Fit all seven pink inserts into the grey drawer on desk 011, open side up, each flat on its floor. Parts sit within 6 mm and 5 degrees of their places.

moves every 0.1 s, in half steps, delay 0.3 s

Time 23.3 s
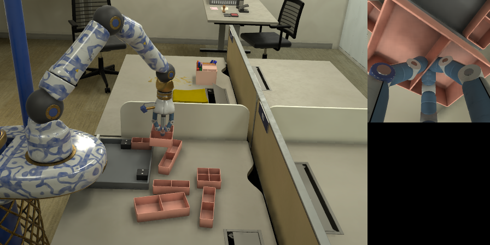C527 R481696618496600495496504600000t500490646i506504646m495503646e441575582

R380500512
R381504514497498505500
R385508514
R401518511497498505500
R422526508
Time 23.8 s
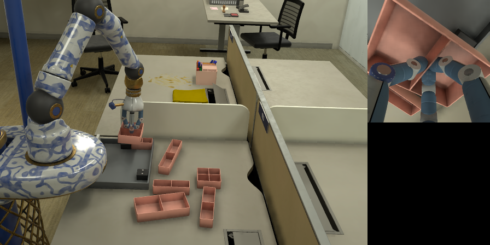C527 R449697621494600493494507600000t500490646i506504646m495503646e427569584

R452528505
R478524501498498502500e493512519
R494514499
hold
hold
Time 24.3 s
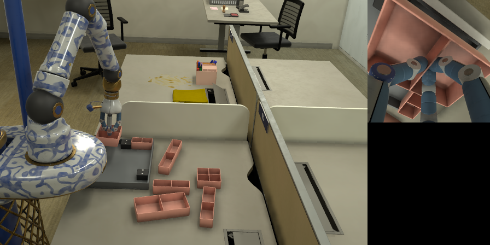C527 R432702623493599491493508599000t500490646i506504646m495503646e421570588

hold
hold
R500506502502502502500
R498514502504502501500
R498522502
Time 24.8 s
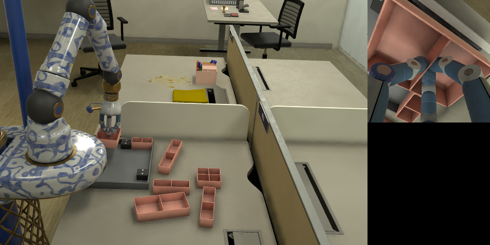C527 R431703623492599491492509599000t500490646i506504646m495503646e421571590

R498524500
R502522502
R504518501
R504514501
R504514501
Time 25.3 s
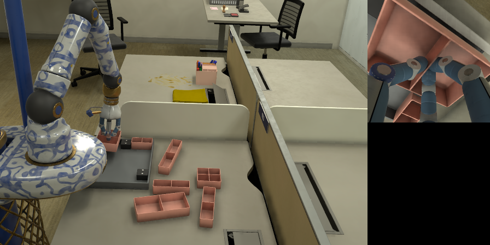C527 R431709624491599492493507599000t500490646i506504646m495503646e423574593

R500514502501500494500
R496514503502500490500
R492514499506500485500m514492491
R493516497510500486500
R495516497509500491500
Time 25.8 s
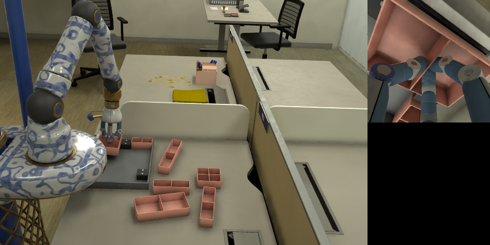C527 R432713624495600493493507600000t500490646i506504646m495503646e422576596

R498516498508500497500
R498514498
R500510500
hold
hold
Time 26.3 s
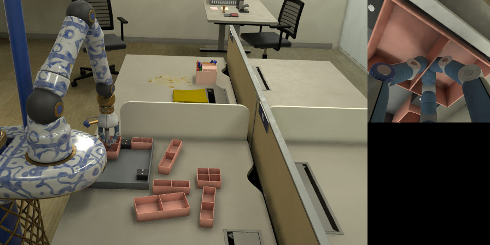C527 R431717624501600500493500600000t500490646i506504646m495503646e419578598

Rt500508496i490494494m510494494
Rt500503499i497498498m504498498
Rt500499500i501500500m499500500
Rt500499500i501501500m499501500
Rt500498500i501501500m498501500
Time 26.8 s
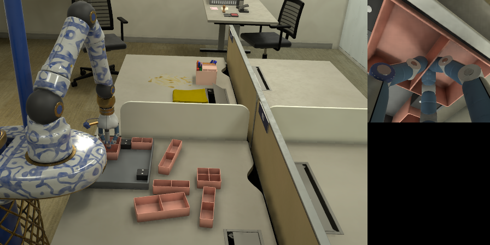C527 R431717624501600500493500600000t500490647i507504646m495503646e419578598

hold
hold
hold
R500498500t500498500i502501500m498501500
R500488500t500493500i507504500m492505500
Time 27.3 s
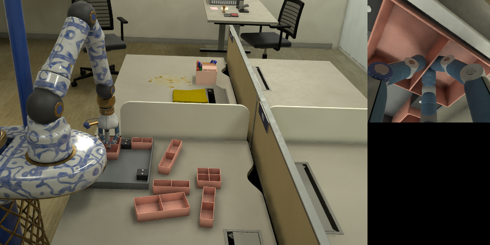C527 R431718624501600500493500600005t500487647i508505647m493504647e419578599

R500474498t500494500i507504500m492505500
R507454491t500496500i506503500m493504500
R519438481500506500500
R548446454500516500500
R574464430498526500500
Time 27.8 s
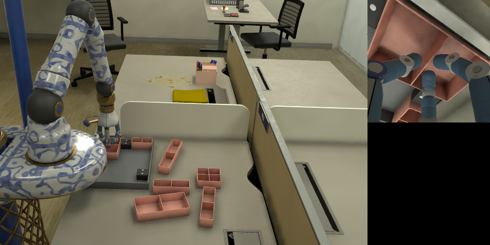C527 R431712623501600500493500600019t500481647i514509647m486509646e418574595

R590482417498536500500
R594492413500544500500
R593498411500548500500
R593500411500550500500
R592500413500550498500
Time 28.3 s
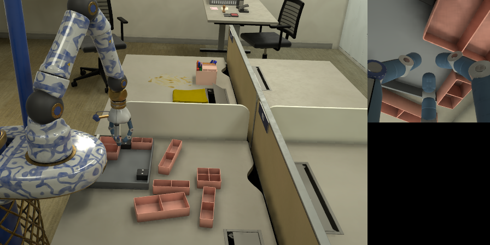C527 R450704606501600500519500598021t500481647i516509647m484509646e427567581

R592500413500548498500
R592500413500548500500
R594502413500548500500e546514469
R594500413500548498500
R592500413498548498500
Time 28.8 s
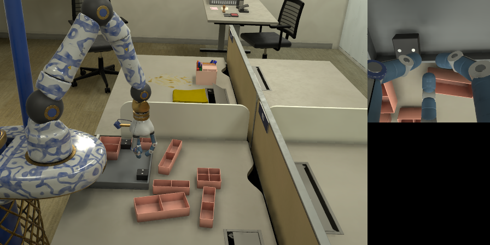C527 R472704585501600500556500583021t500481647i516509647m484509646e438567571

R592498413500548500500
R594500413500548500500
R593500411500550498500
R592500413500548498500
R592502413500548498500
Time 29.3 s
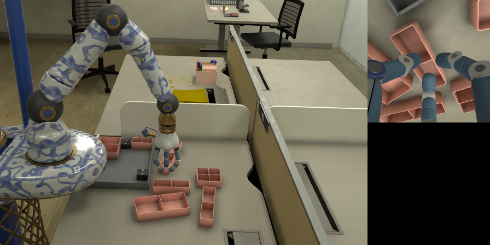C527 R496704563500600500586500551021t500481647i516509647m484509646e450572562

R590508415500548500500
R578518427500546500500
R560526444500540498500
R535528466500528498500
R516526485500518498500
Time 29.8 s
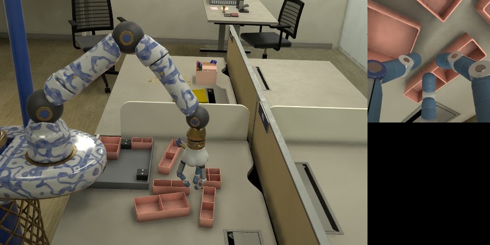C527 R522706538499600500600501505021t500481647i516509647m484509646e466586553

R505516495500510498500
hold
hold
hold
hold
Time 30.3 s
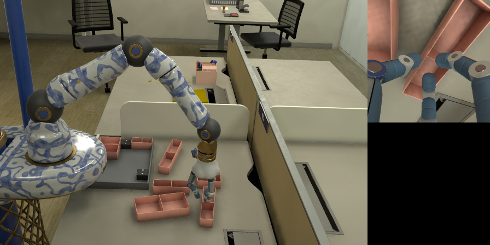C527 R527711534500600500599500489021t500481647i516509647m484509646e471592551

hold
R498510500t500503499i497499499m502499499
R498522500t500506498i493496497m506496497
R498532500t500501500i499500500m500499500
R500536500t500503499i496498499m504498499
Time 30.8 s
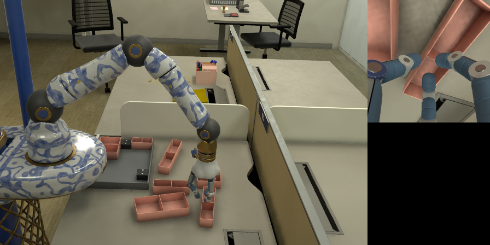C527 R527712534500600500599500489021t500481647i516509647m484509646e471592551

R500526500t500500501i501500502m499501502
R500514500t500501500i500499500m500500501
Rt500504498i495497497m505497497
Rt500501500i499499500m501499500
Rt500503499i495497498m505497498
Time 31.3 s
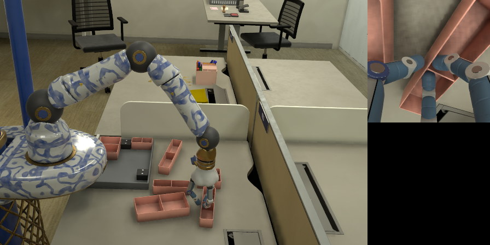C527 R527719534500600500599500489014t500485646i512507646m487508646e473596550

Rt500499502i502501502m498501502
Rt500503501i498499501m502499501
R500500500
Rt500505500i497499501m503498501
Rt500501500i496498500m504498500
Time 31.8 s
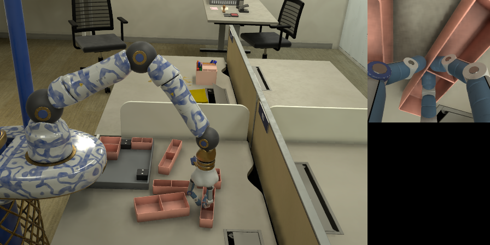C527 R526719534500600500599500489008t500487646i510505646m490506646e473596550

Ri501500500m504498500
Rt500499500m505497500
Rt500504498i496497498m504497498
Rt500509496i489494495m508495495
R500498500t500510495i487494493m508495493
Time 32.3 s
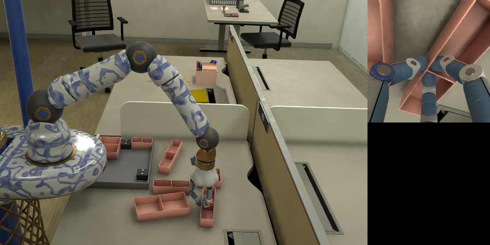C527 R527719534500600500599500489005t500489647i509505647m492505647e473596550

R500488500i489494494
R500474500m509494494
R500456500
R500442500i490493494e479468509
R500444500e479468509
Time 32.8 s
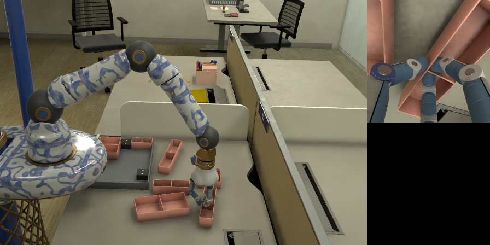C527 R526716534500600500599500489002t500491646i507505646m493504646e472595550

R500454500t500509496m510494494e483474505
R500474498t500510495i488492492m511493492e490486502
R500490498t500511495i487491492m513492492
R500498500i487491491
hold
